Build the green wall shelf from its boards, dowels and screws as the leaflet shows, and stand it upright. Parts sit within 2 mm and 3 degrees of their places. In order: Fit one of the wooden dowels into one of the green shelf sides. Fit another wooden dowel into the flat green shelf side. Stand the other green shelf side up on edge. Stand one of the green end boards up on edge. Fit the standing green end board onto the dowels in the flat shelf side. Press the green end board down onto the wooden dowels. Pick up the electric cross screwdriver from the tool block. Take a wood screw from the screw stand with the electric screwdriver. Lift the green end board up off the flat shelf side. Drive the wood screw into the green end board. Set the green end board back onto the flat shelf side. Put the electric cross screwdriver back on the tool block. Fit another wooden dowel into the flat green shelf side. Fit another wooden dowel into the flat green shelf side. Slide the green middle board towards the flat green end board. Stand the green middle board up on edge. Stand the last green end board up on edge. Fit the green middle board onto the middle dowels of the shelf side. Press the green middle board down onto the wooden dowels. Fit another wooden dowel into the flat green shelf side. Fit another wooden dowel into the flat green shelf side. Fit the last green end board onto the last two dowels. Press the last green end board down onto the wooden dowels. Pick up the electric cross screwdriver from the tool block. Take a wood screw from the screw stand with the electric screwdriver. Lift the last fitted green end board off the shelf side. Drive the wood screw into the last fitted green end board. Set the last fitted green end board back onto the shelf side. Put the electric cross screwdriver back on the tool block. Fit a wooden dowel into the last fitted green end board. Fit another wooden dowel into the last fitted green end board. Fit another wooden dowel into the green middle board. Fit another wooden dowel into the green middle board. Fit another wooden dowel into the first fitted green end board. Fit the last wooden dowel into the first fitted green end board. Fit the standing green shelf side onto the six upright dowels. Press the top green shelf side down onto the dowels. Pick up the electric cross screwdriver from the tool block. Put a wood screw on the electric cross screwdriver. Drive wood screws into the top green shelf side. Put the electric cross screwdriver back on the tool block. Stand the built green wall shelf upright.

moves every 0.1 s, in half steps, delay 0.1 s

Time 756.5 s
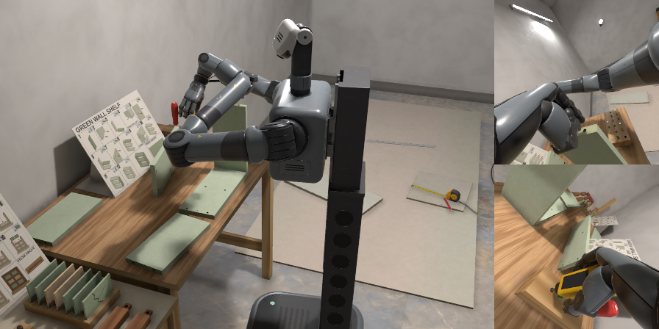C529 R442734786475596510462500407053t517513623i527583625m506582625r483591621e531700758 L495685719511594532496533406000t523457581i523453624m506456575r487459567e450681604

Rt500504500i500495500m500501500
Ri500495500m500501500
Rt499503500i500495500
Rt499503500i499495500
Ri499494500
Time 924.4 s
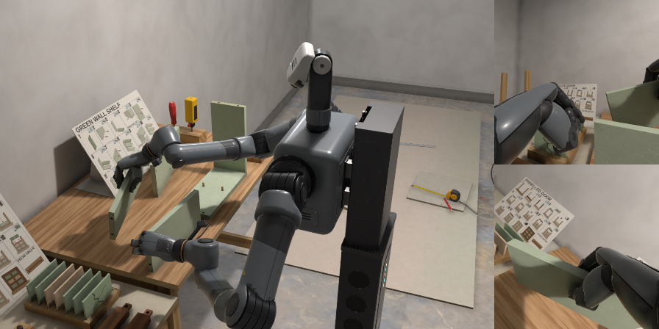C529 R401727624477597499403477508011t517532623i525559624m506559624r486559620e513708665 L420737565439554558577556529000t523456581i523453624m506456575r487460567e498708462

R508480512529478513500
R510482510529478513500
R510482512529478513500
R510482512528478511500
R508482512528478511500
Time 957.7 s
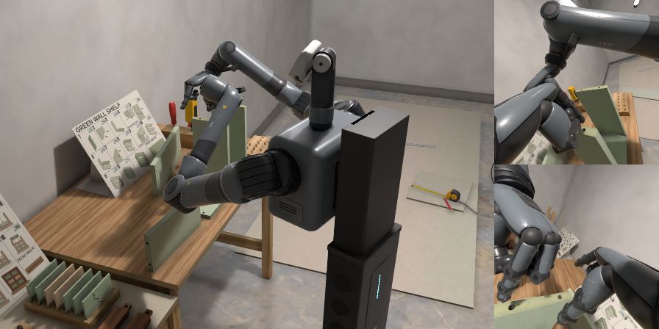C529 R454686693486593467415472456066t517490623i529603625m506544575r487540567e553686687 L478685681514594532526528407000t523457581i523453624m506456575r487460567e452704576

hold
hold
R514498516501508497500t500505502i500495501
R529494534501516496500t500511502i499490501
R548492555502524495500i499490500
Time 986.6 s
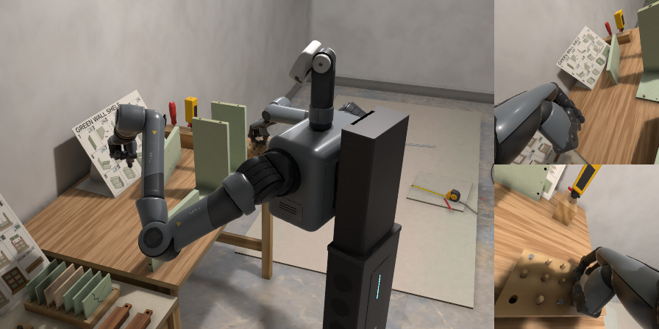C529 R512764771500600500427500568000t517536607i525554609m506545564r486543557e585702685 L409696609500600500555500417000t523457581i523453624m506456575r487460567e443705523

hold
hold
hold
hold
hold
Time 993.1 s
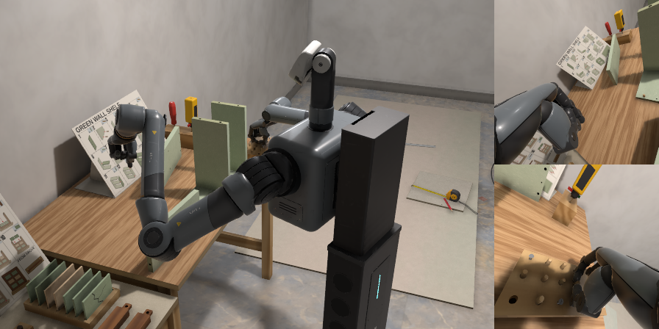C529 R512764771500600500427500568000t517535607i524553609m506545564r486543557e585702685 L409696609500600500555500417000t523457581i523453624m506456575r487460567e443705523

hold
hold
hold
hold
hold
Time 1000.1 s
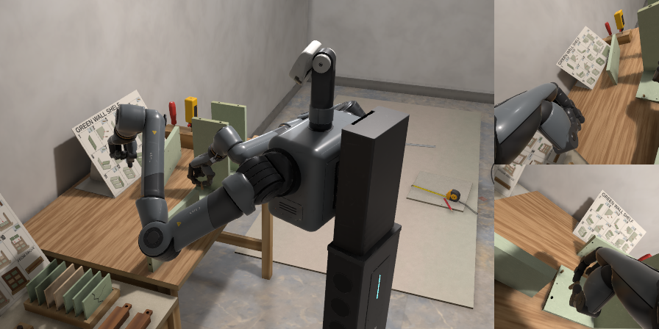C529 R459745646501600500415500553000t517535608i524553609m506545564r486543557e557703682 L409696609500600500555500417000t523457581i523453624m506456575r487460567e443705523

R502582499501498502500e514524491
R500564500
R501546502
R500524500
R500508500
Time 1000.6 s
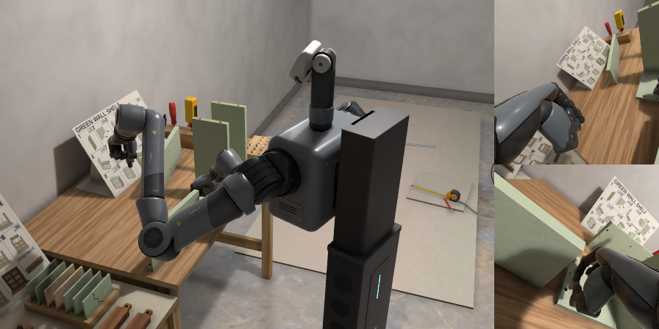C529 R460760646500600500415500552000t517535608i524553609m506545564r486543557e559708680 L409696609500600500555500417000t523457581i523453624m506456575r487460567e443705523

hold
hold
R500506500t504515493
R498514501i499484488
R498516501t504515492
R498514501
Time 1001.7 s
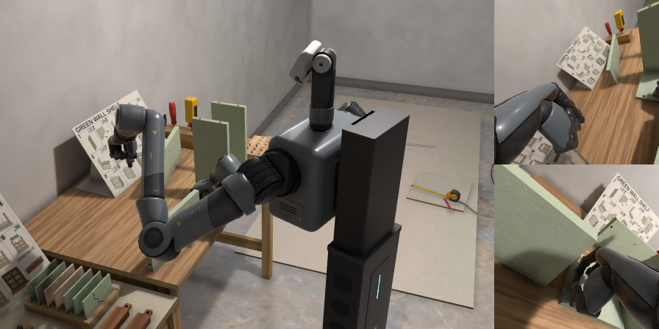C529 R459765646499600501415499552000t517535608i524553609m506545564r486543557e559710679 L409696609500600500555500417000t523457581i523453624m506456575r487460567e443705523

hold
hold
R501504502t502508497i499492495
R500500500t500501500i500499500
R500498500499500498500t500499500i500501500
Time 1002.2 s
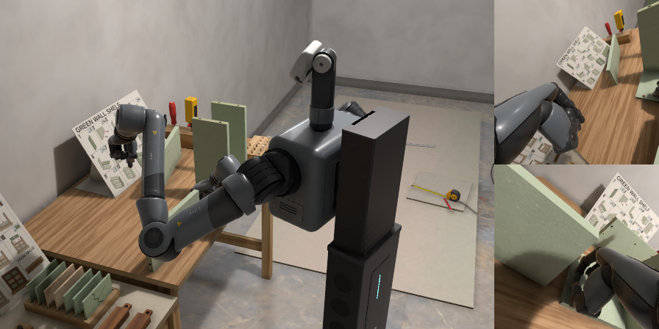C529 R459765646499600500415499552000t517534608i524553609m506545564r486543557e559710679 L409696609500600500555500417000t523457581i523453624m506456575r487460567e443705523

R500496500t500498500i500502500
R499484503t500498500i500503500
R494472502t500497500i500503500
R486478503t501494500i501508500m500499504r500498504
R480496503t501497500m500499507r500498506
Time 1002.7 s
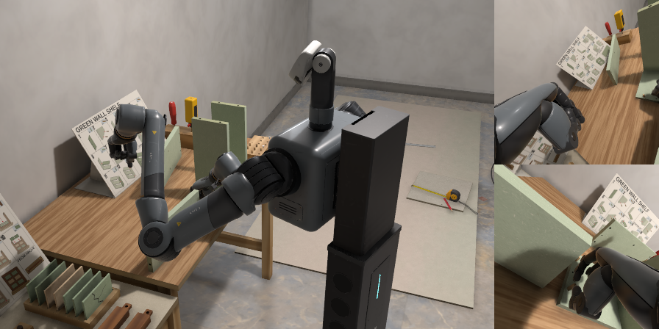C529 R458761646500600500415500552003t517531608i525556609m506545564r486543557e558708679 L409696609500600500555500417000t523457581i523453624m506456575r487460567e443705523

R486512503t500499500m500498508r500498507e489496498
R495518504m500500506r500499505
R501524502t500501500i500501500m500500504r500499504
R503532501m500501503
R501536504r500500502
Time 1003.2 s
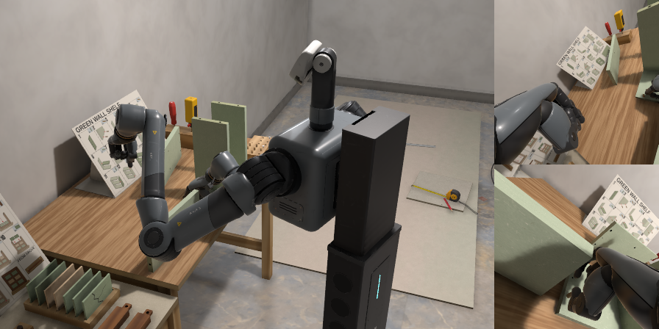C529 R456763646500600500415500552007t517530606i525563609m506543573r487540565e557708679 L409695609500600500555500417000t523457581i523453624m506456575r487460567e443705523

R499538504
R499534504
Rt501499505
Rt501498506
hold
R499528504t501497507 L492504501
R499508504 L483504489
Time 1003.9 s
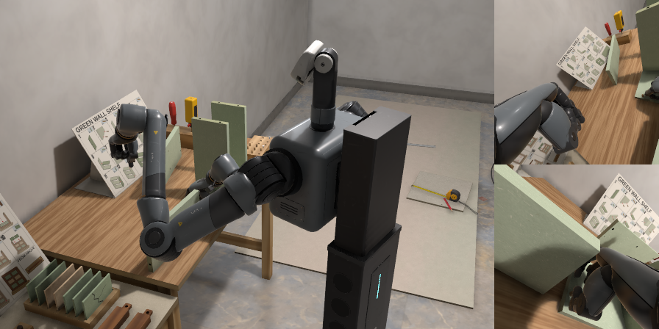C529 R456764646499600500415499552006t517531604i525563609m506544575r487540567e557709678 L409695609500600500555500417000t523457581i523453624m506456575r487460567e443705523

R500484506t502497507 L473504478
R499452504t501496506e498480513 L462502465
R500424500t500498502e495470517 L459498453
R503424497t499501497e494472513 L461496446
R503442497t499502496e495478510 L462498448
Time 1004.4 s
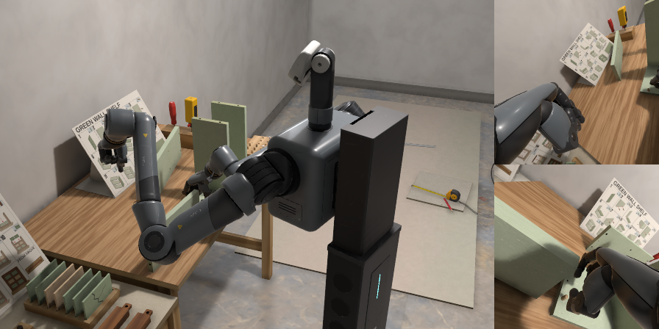C529 R456753647500600500415500552010t518527612i525563609m506544575r487540567e556704681 L400696600500600500555500417000t523457581i523453624m506456575r487460567e444705517

R500470500 L467500461
L473502474
L486500486
L498500494
hold
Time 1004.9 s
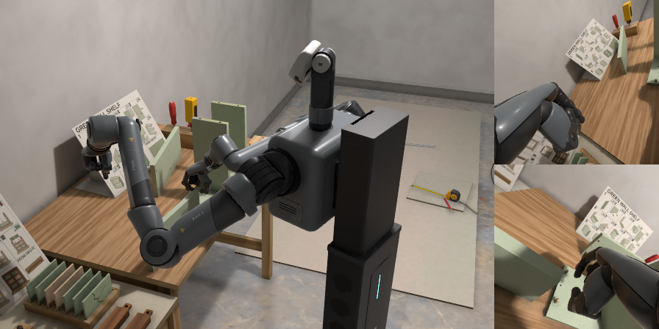C529 R456747647500600500415500552008t517529608i525563609m506544575r487540567e555702682 L394696592500600500555500417000t523457581i523453624m506456575r487460567e445705514

hold
hold
hold
hold
R502502499
hold
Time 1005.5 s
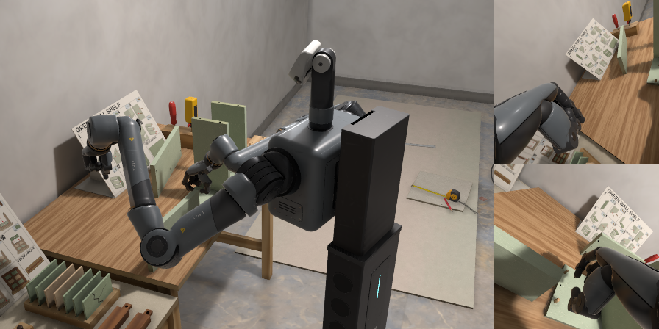C529 R456747647500600500415500552008t517529608i525563609m506544575r487540567e555702682 L394696592500600500555500417000t523457581i523453624m506456575r487460567e445705514

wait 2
R500500500t500499501i500502502m500500501
Rt500493508i501510511m500501512r500499505
Rt499478515i502526516m500515534r500502525
Rt500466513i503536512m500537545r499528550
Rt500467506i503531503m500558536r496555549
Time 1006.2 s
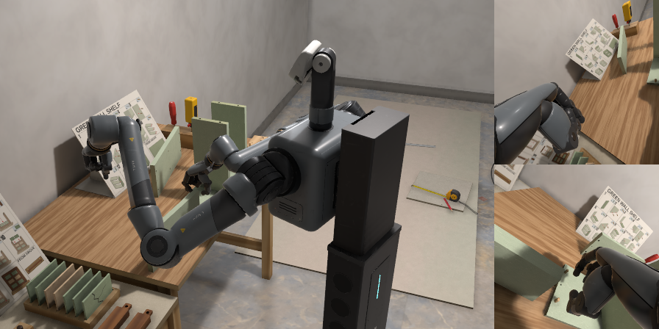C529 R456748647500600500415500552032t516516620i527581623m506549598r487539582e555703682 L394696592500600500555500417000t523457581i523453624m506456575r487460567e445705514

Ri501515499m500545517r495563528
Rt500489498i501507498m500527502r497539506
Rm500512499r498520498
Rm500507500
hold
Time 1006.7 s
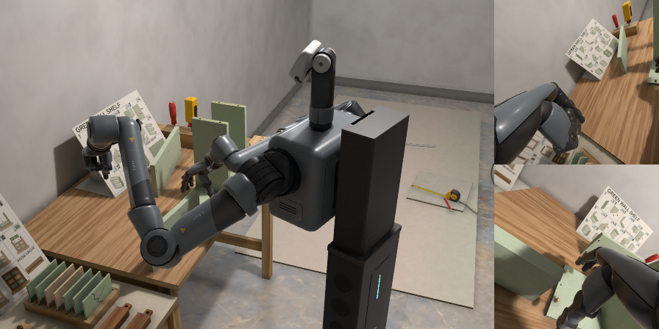C529 R456748647500600500415500552096t517488622i529606623m506605624r482604621e555703682 L394696592500600500555500417000t523457581i523453624m506456575r487460567e445705514

R500500500498500501500t500511502i499491501m500493500r500496500
R502498499491500505500t500517502i499485502m500488500r501489500
R503496501484498508500t500518502i498484501m500488500r501488500
R504494501475498513500t500514500i499487500m500488500r501489500
R504494501469498515500t500505500i499489500m500488500r501489500
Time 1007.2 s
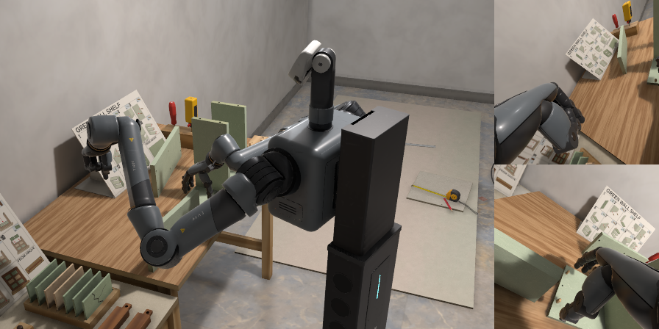C529 R456747646496600492414500551072t517504624i528591625m506595624r483595621e561704683 L394696592500600500555500417000t523457581i523453624m506456575r487460567e445705514

R504492501468498518500t500506500i499495500m500489500r501489500
R504492501466498519500i500496500m500495500r500496500
R506492500464498519500i500499500m500501500r500496500
R507494502466498519500t501515499i499492500m500498500
R506494500466498519500t500499500i500499500m500499500r500497500
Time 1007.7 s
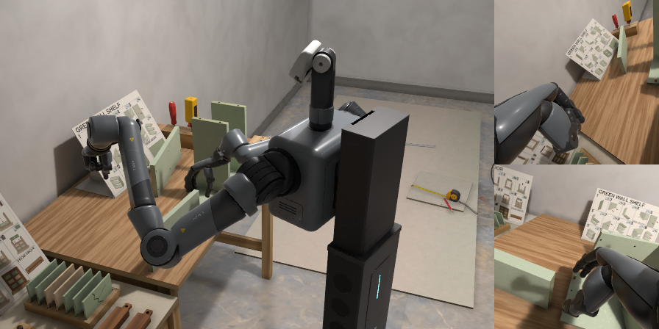C529 R457744645479590462413501550055t517511624i527582625m506585624r484584621e575707683 L394696592500600500555500417000t523457581i523453624m506456575r487460567e445705514

R504494501464498519500t500498500i500501500m500497500e542504499
R504496499464496519500
R504496499466498519500
R504496501466498517500
R504496499466498517500
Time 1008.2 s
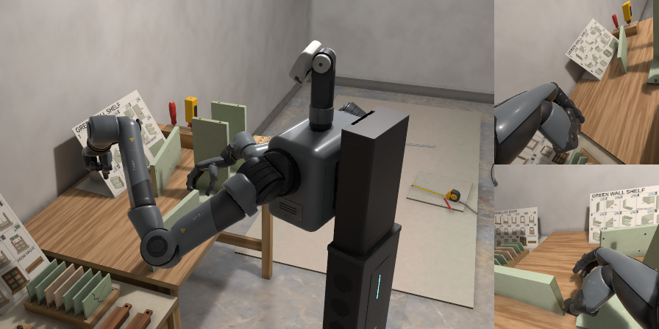C529 R457742644466569436412501548053t517512624i527582625m506582625r484582621e585709682 L394696592500600500555500417000t523457581i523453624m506456575r487460567e445705514

R504496499468498516500
R504498499469498515500
R502496499477498513500
R503498501484500510500
hold
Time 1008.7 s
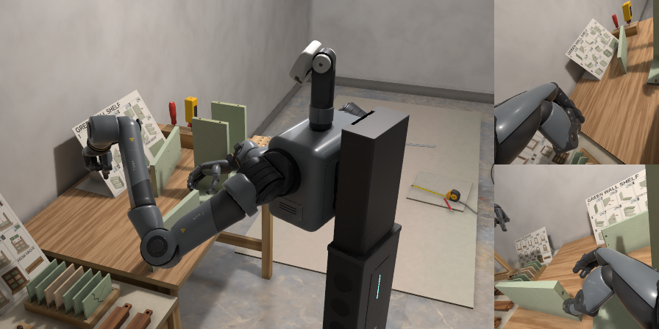C529 R458740644459544420411500546053t517512624i527582625m506582625r484582621e588706683 L394696592500600500555500417000t523457581i523453624m506456575r487460567e445705514

R500500500498500501500
hold
hold
R501504480
R500508460500498500500
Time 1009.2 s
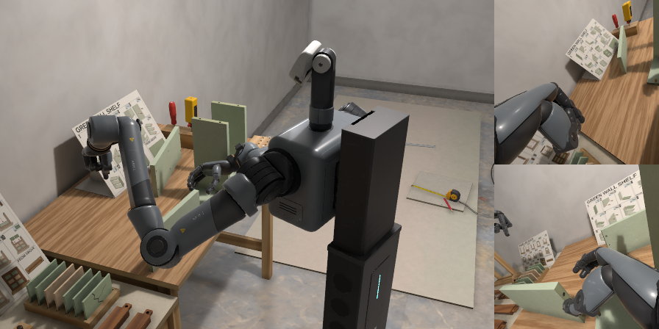C529 R458740643458542420411500546053t517512624i527582625m506582625r484582621e588707682 L394696592500600500555500417000t523457581i523453624m506456575r487460567e445705514

R492514450
R485520446
R478526446
R477526449
R479524454
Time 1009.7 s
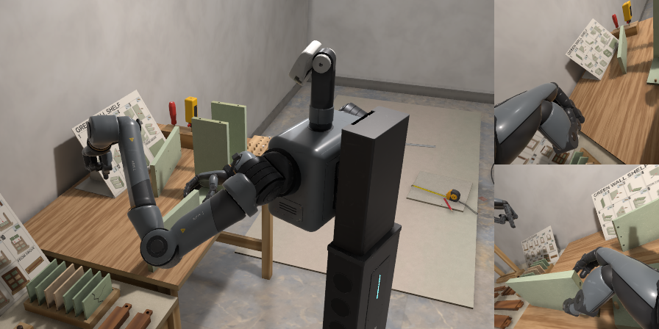C529 R454745630459542419411500545053t517512624i527582625m506582625r484582621e584722672 L394696592500600500555500417000t523457581i523453624m506456575r487460567e445705514

R484520463
R491510480
hold
hold
Rt500502500i500497500m500497500r500497500
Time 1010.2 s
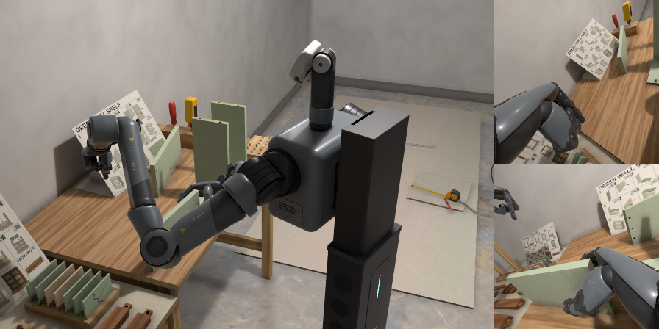C529 R451748623459542419411500545053t517512624i527582625m506582625r484582621e581726667 L394696592500600500555500417000t523457581i523453624m506456575r487460567e445705514

Rt500505500i500495500m500495500r500495500
Rm500495500
Rt500504500i500495500m500495500r500495500
Rt500504500i500495500m500495500r500495500
Rt500504500i500495500m500495500r500495500
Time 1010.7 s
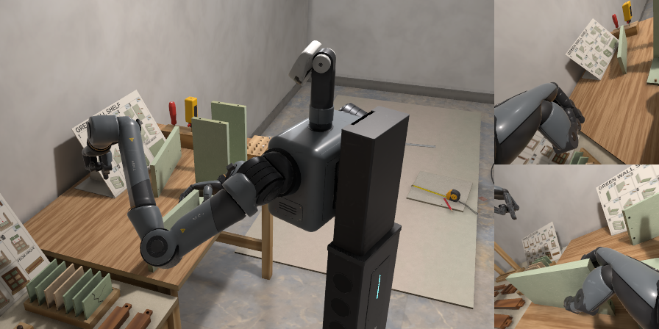C529 R451748624459542419411500545041t517517624i526575625m506575625r485576621e581726667 L394696592500600500555500417000t523457581i523453624m506456575r487460567e445705514

Rt500504500i500495500m500495500r501494500
Rt500504500i500495500m500495500r501494500
Rt500504500i500495500m500495500r501494500
Rt500505500i500495500m500495500r501494500
Rt500505500i500495500m500495500r501494500
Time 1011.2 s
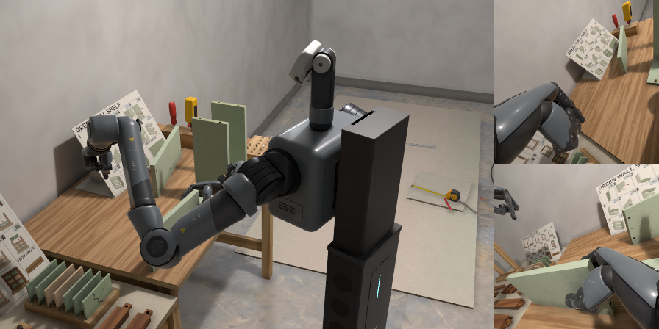C529 R451748624459542419411500545028t517523624i525568625m506567625r486567621e581726667 L394696592500600500555500417000t523457581i523453624m506456575r487460567e445705514

Rt500505500i500495500m500495500r501494500
Rt500505500i500495500m500495500r500499499
Rt500505500i500495500m500495500
Rt500505500i500495500m500495500
Rt500501500i499495500m500500499r500501500
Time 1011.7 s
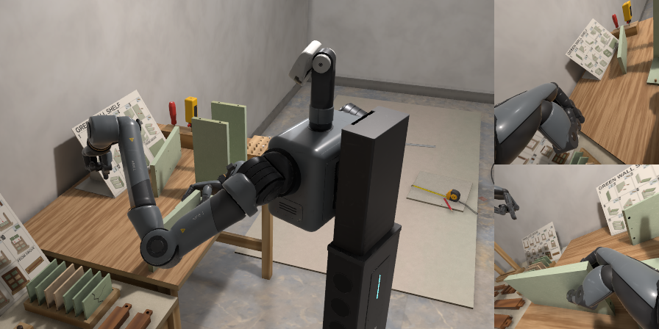C529 R451748624459542419411500545016t517529624i525561625m506561625r486564620e581726667 L394696592500600500555500417000t523457581i523453624m506456575r487460567e445705514

Rt501512497i500494498m500497498
Rt504534485i499483492m500490495r500497499
Rt508551470i498472485m500484493r500494498
Rt509553463i497468481m500482491r501493498
Rt510552464i497467481m500481491
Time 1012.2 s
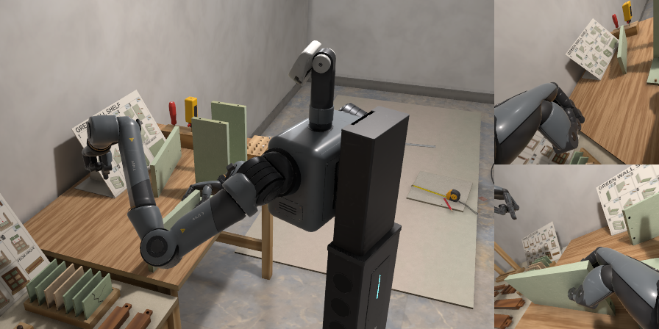C529 R451748623459542419411500545011t516533623i525560625m506561624r486562620e581726667 L394696592500600500555500417000t523457581i523453624m506456575r487460567e445705514

Rm500480491
Ri497466481r500493498
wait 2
R503484501507500495500
R503464503514500493500
R501444502522498490500
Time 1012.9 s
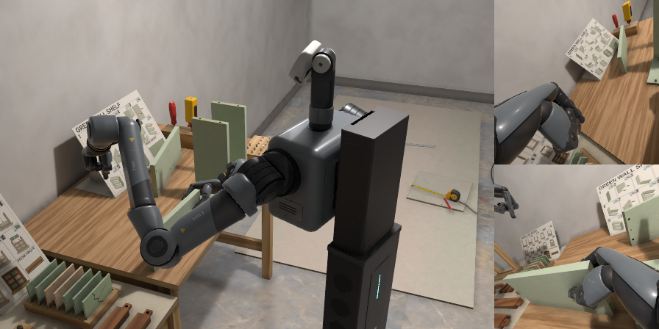C529 R451745624460547422411500546011t516533623i525560625m506561625r486562620e581726667 L394696592500600500555500417000t523457581i523453624m506456575r487460567e445705514

R501436502526498489500
R500434500527500488500
R497436499529500487500e458466530
R495438493529500487500e447462530
R494442489527500488500e441462524
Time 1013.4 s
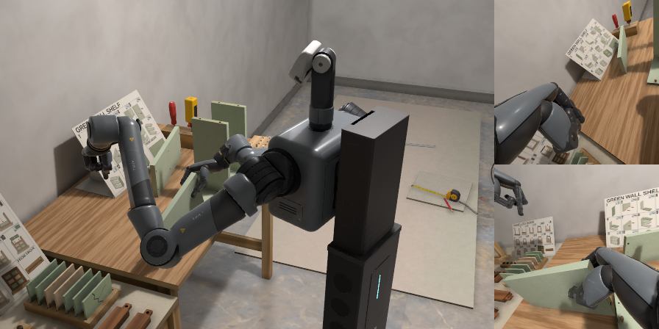C529 R451730624468571437411500546011t516533623i525560625m506561625r486562620e572719674 L394696592500600500555500417000t523457581i523453624m506456575r487460567e445705514

R494444483527500486500
R493446481527498486500
R490450478527500488500
R487454475529500487500
R486458473529500485500
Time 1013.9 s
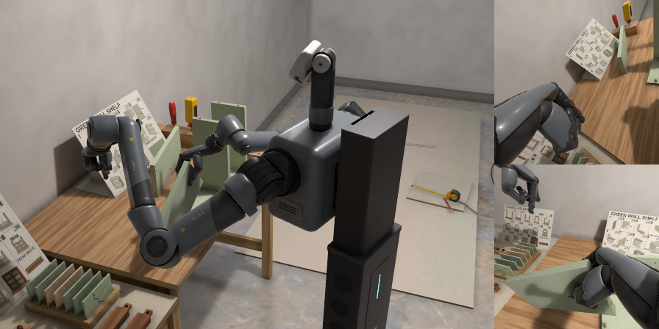C529 R449718619478588458411500545011t516533623i525560625m506561625r486562620e552708677 L394696592500600500555500417000t523457581i523453624m506456575r487460567e445705514

R485460469527500486500
R485458465527500488500
R484454463527500488500
R484440463526498489500
R486434467524494491500
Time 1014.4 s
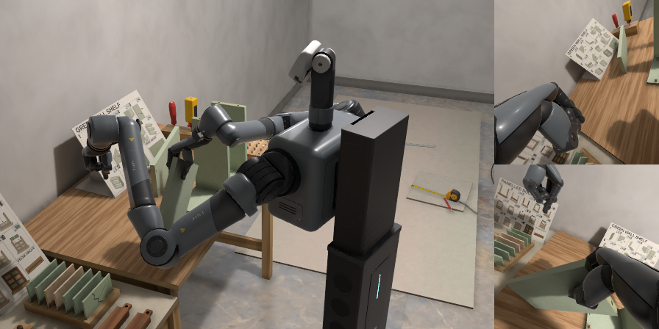C529 R445707611491598482411500545011t516533623i525560625m506561625r486562620e530693671 L394696592500600500555500417000t523457581i523453624m506456575r487460567e445705514

R493448488520484497500
R502472510515474501500e504470516
R508486527512468504500
R512490532511466507500
R512490532511464507500
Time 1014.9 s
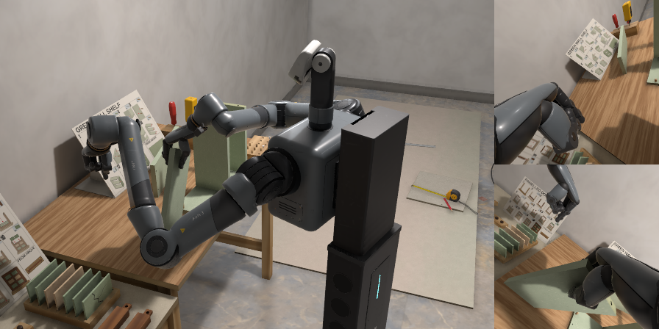C529 R445700614493600496403494523011t516533623i525560625m506561625r486562620e530685674 L394696592500600500555500417000t523457581i523453624m506456575r487460567e445705514

R510490528513464506500
R510492528513464506500
R511492530510464505500
R512492532510464505500
R511492530513466506500
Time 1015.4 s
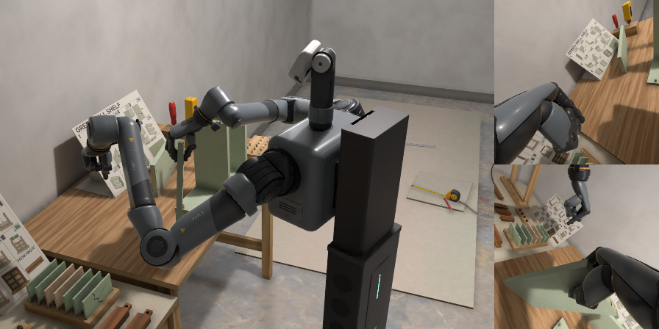C529 R447698623488599505401488487011t516533623i525560625m506561625r486562620e540685682 L394696592500600500555500417000t523457581i523453624m506456575r487460567e445705514

R510492528513466506500t511551465i497466480m500480489r500492497
R510490528512464504500
R511492530512464504500
R512492532511464507500
R512492532511464507500
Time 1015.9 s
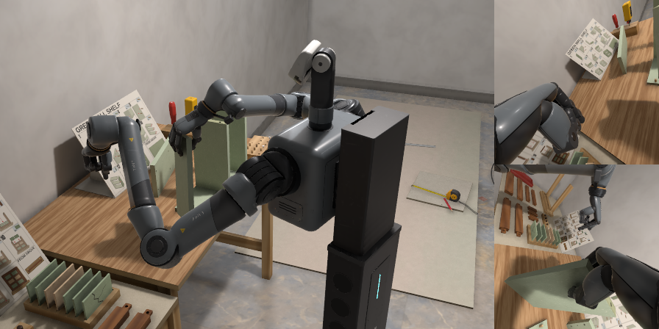C529 R450697631480597511412487454011t517533623i525560625m506560624r486561620e550683687 L394696592500600500555500417000t523457581i523453624m506456575r487460567e445705514

R511492530513464506500
R511492530512466504500
R511492530512466504500
R511492530513464506500
R511492530513464506500
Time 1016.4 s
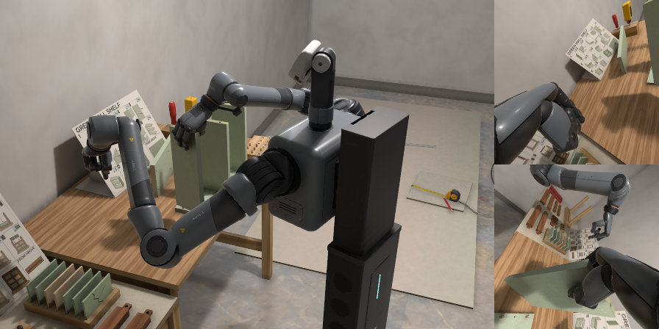C529 R452696639470594514433490427011t517533623i525560625m506560624r486561620e557681690 L394696592500600500555500417000t523457581i523453624m506456575r487460567e445705514

R512490532513464506500
R511492530512464504500
R510494526512468504500
R510500522510474505500e508490504
R507512512507484502500
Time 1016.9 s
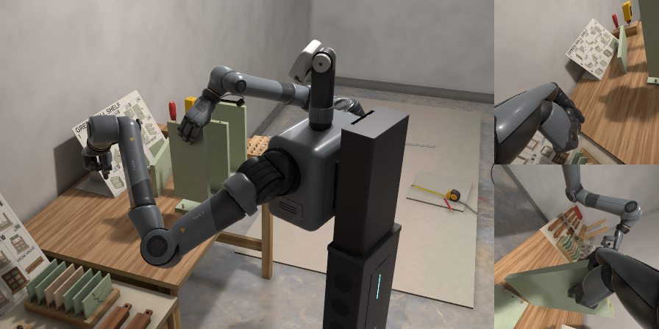C529 R455695647461591514458496409011t517533623i525560625m506560624r486561620e560680691 L394696592500600500555500417000t523457581i523453624m506456575r487460567e445705514

R504520505503494501500
R503514501
hold
hold
hold
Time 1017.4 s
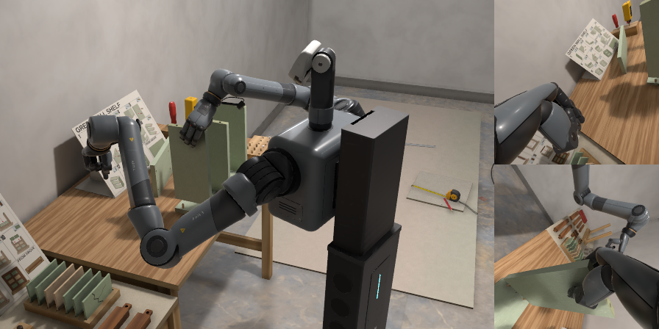C529 R455698648461591514461497408011t517533623i525560625m506560624r486560620e561681691 L394696592500600500555500417000t523457581i523453624m506456575r487460567e445705514

hold
hold
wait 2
R502512493505498502500
R503524490508496505500
R502518493506496504500
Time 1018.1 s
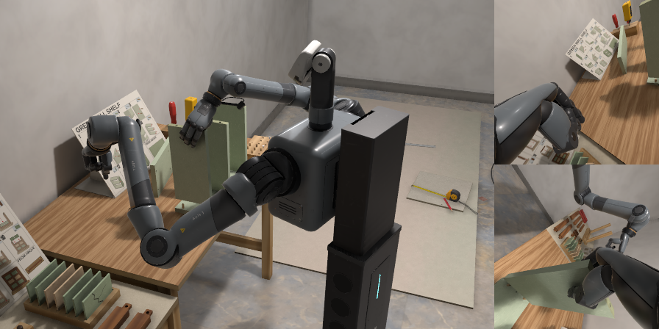C529 R455700647460590516462499408011t517533623i525560625m506560624r486560620e561682691 L394696592500600500555500417000t523457581i523453624m506456575r487460567e445705514

R501504497
hold
hold
R500500500
R498504501
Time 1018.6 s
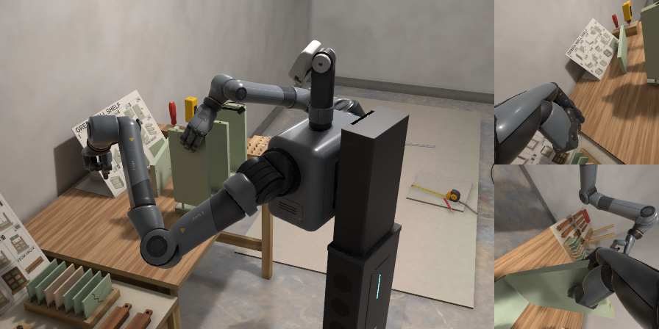C529 R455702646459590517463500407011t517533623i525560625m506560624r486560620e561682691 L394696592500600500555500417000t523457581i523453624m506456575r487460567e445705514

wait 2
Rt509550466m500481490
hold
R502498499
R502500499
R502504499
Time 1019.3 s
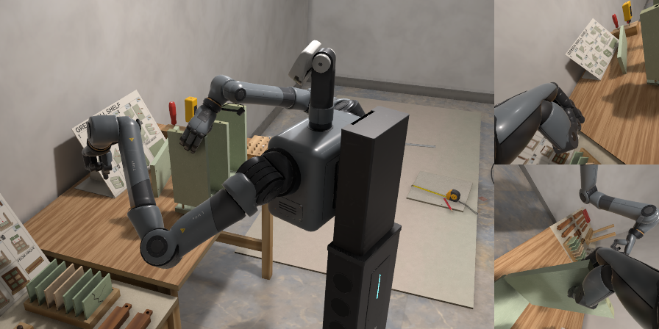C529 R455703647459590516463500407011t517533623i525560625m506560625r486560620e561683691 L394696592500600500555500417000t523457581i523453624m506456575r487460567e445705514

R502504499
R502504499
R502506499
R502508499
R502510499
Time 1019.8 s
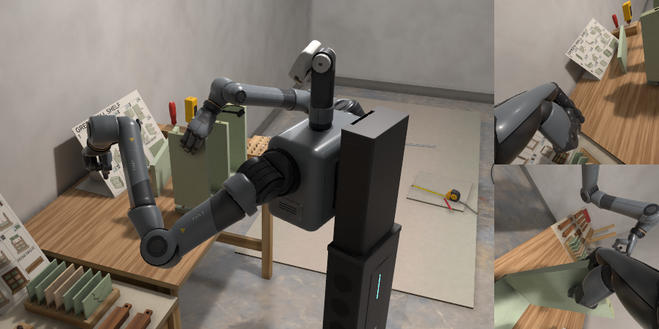C529 R455705647458589516463500407011t517533623i525560625m506560624r486560620e562684691 L394696592500600500555500417000t523457581i523453624m506456575r487460567e445705514

R500516500
R499520503
R499522503 L498500501
hold
hold
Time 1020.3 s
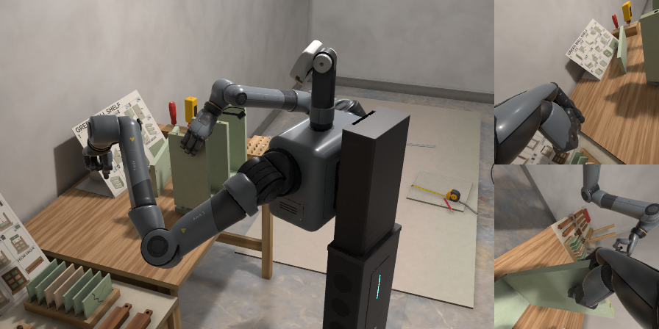C529 R455706646457589517463500407011t517533623i525560625m506560624r486560620e562684691 L394696592500600500555500417000t523457581i523453624m506456575r487460567e445705514

R499520503
hold
R499518503
R500508500
R502502499t507541478i498473486m500485493r500495498
R502500499t502515495i499490497m500495498r500498499
R502500499t500499500i500501500m500501500r500501500
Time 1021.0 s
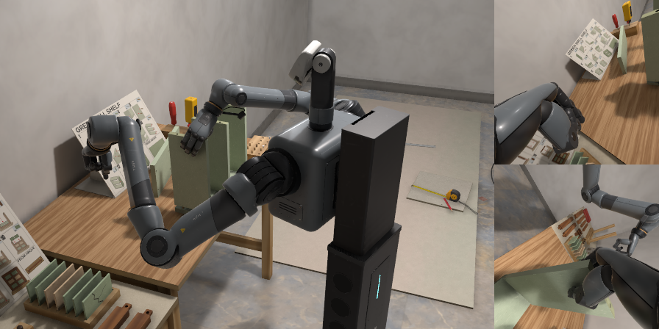C529 R455706646458589517463500407011t517532623i525560625m506560625r486560620e562684691 L394696592500600500555500417000t523457581i523453624m506456575r487460567e445705514

Rr500502500
Rt500499500i500502500m500502500r500502500
Rt500499500i500502500m500502500r500503500
Rt500495500i501505500m500506500r499506500
Rt500490500i501510500m500511500r499512501
Rt500486500i501514500m500514500r499515501
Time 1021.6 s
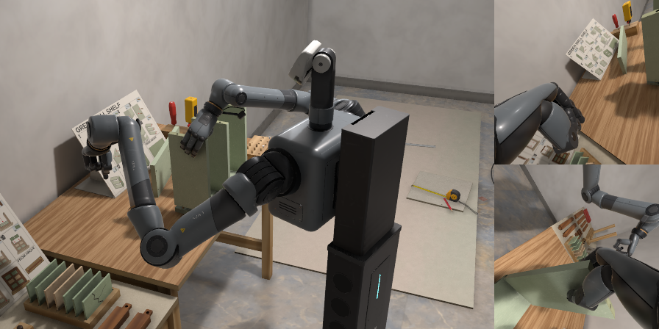C529 R455706646458589517463500407022t517527624i525565625m506565625r486566620e562684691 L394696592500600500555500417000t523457581i523453624m506456575r487460567e445705514

Rt500490500i501510500m500510500r499511501
Rt500495500m500505500r500504500
Rt500499500
hold
hold
hold
